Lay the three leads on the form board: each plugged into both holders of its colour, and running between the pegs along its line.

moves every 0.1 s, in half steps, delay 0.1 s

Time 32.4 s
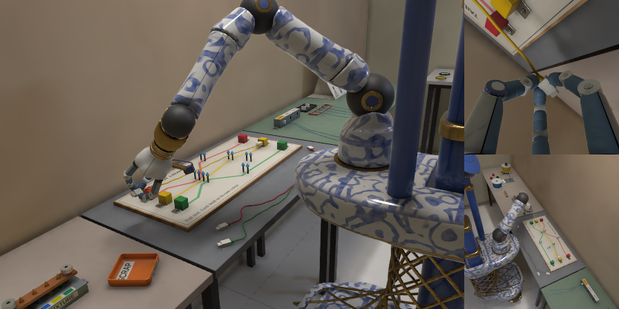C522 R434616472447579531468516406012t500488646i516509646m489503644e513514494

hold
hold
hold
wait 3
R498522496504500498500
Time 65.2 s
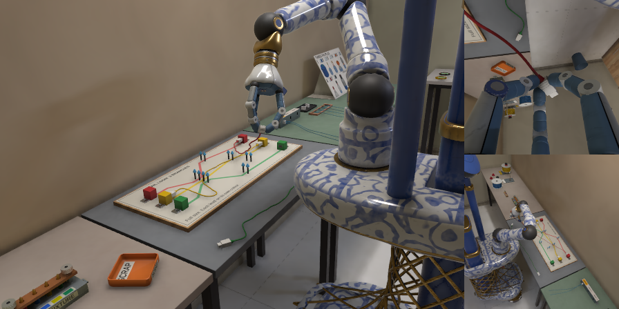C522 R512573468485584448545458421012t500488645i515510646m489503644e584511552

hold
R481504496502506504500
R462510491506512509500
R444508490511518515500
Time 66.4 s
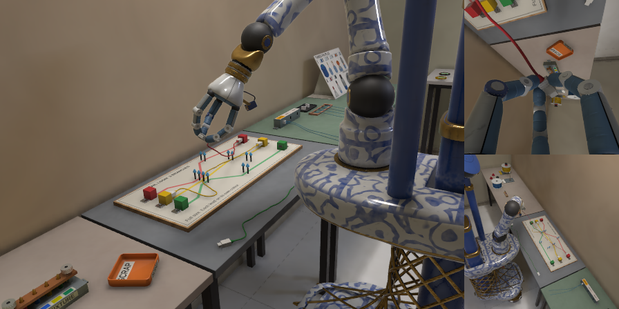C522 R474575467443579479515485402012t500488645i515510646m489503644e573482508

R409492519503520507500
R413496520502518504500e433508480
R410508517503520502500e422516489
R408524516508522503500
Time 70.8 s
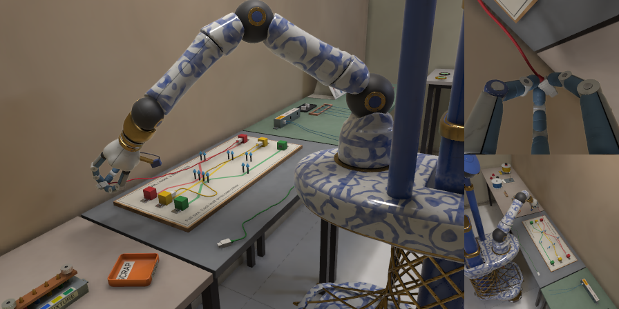C522 R416608476439577517480506402012t500488645i515509646m489502644e516511490

R607476463492470497500
R609480466494470498500
R610482472494470498500
R613484479494470498500
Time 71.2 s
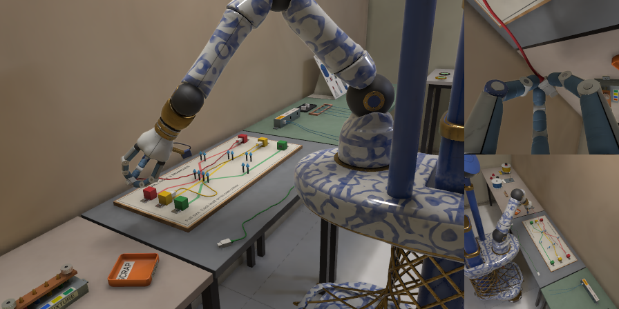C522 R438602469437578500502501400012t500488645i515509646m489502644e531496491

R609486484494470498500
R596494489497474498500
R577504491500478497500
R554526486506486499500
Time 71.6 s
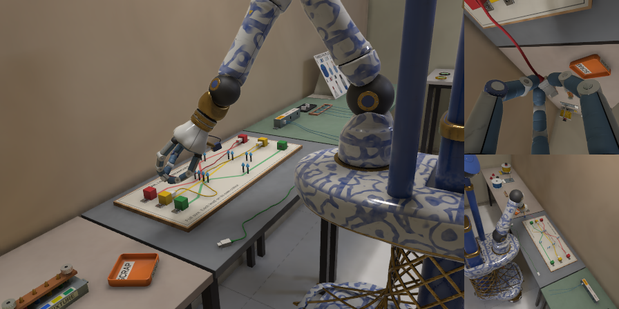C522 R458601466438578487520499402012t500488645i515509646m489502644e542489499

R531548483513492502500
R513564482518496503500
R504568483518498503500
R502566487516500501500
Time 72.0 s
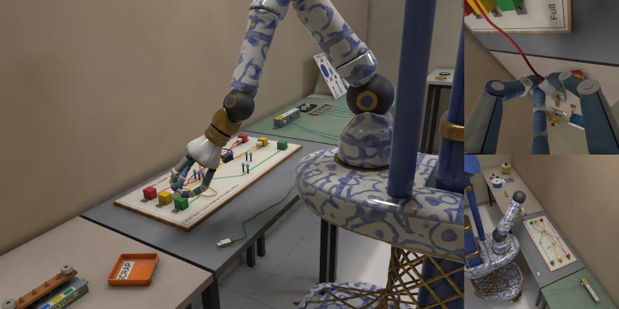C522 R462613463438578493524510403012t500488645i515509646m489502644e532496501

R501560488516500501500
R502538494
R501514498504500501500
hold
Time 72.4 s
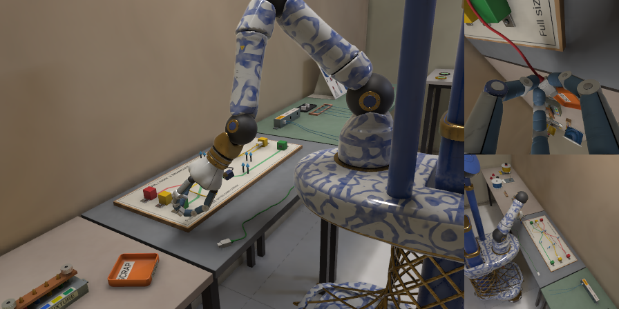C522 R462621461437578499524518404012t500488645i515509646m489502644e524503499

hold
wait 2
R493504500500502500500
R486506500500504500500
R471500504494510498500
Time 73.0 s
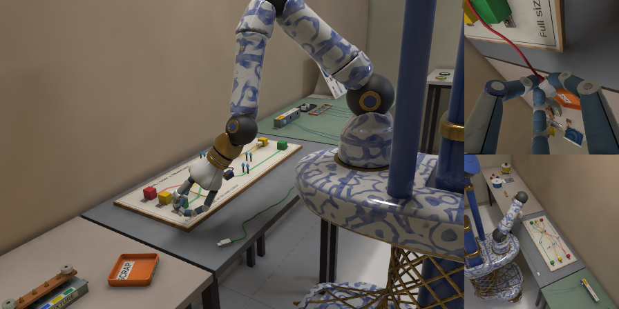C522 R461622461437578499523518404012t500488645i515509646m489502644e523504498

R454488509488516499500
R434478517486526500500
R418474523489534502500
R410478527492538501500
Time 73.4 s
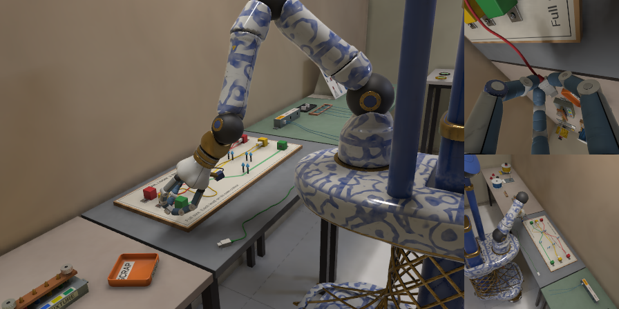C522 R450619464438578503508510401012t500488645i515509646m489502644e522504497

R410484535494540501500
R414488542496540502500
R418490550498540503500
R423492558498540503500
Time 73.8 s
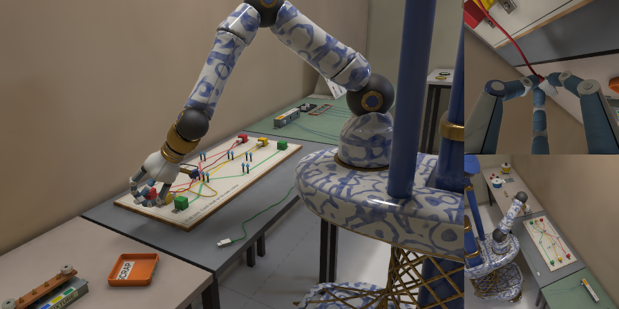C522 R432616472440578517480506402012t500488645i515509646m489502644e516510494

R428494564496538502500
R437494566496538502500
R447494565497534500500
R464496555498524499500
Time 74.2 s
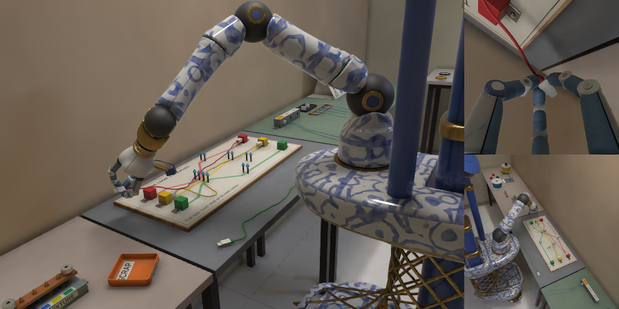C522 R417615485447579531454503411012t500488645i515509646m489502644e510519496

R483496549498514496500
R506494543494502491500
R526496543491490484500
R538494551489482478500
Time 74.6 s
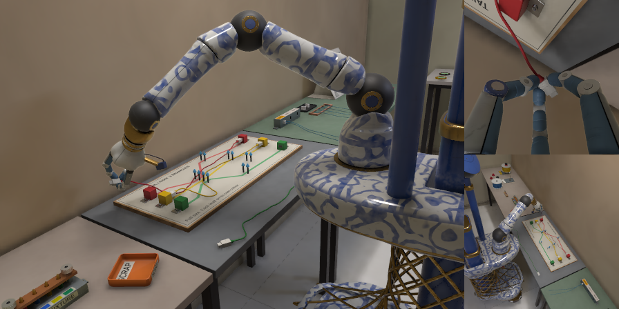C522 R415615495453582532448503415012t500488645i515509646m489502644e511520502

R543494557485478472500e530496587
R545492561483476471500e531506592
R546494559483476471500t500507497i485491492m509499496e529514584
R546496557485478470500e524522573
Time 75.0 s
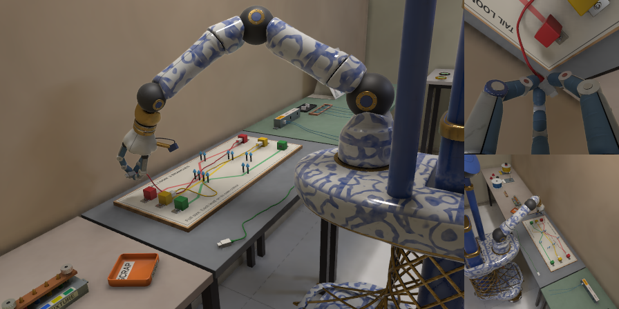C522 R424613507466592517462503407012t500488645i515509646m489502644e517520519

R544502553484480467500
R539518545485484465500
R533532533488488465500
R525542520492494465500
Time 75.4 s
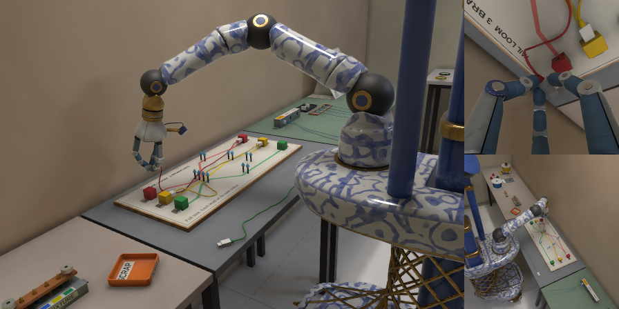C522 R433615517486599504475500403012t500488645i515509646m489502644e517528529

R516546511495498469500t500505497i486491492m508500497
R509546501498500479500t500506497m509500496
R504544498498500489500
R499538494
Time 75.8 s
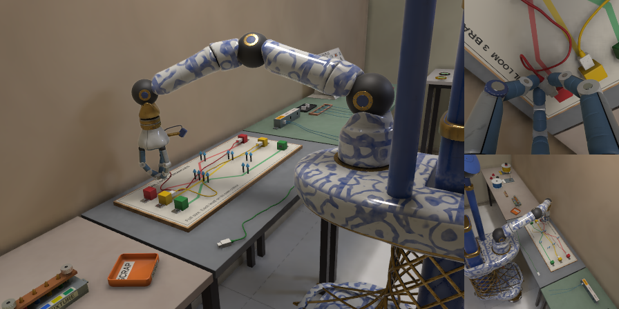C522 R437625518505600500477501403012t500488645i515509646m489503644e511539526

R496534495
R496520495
R498508499
R500500500
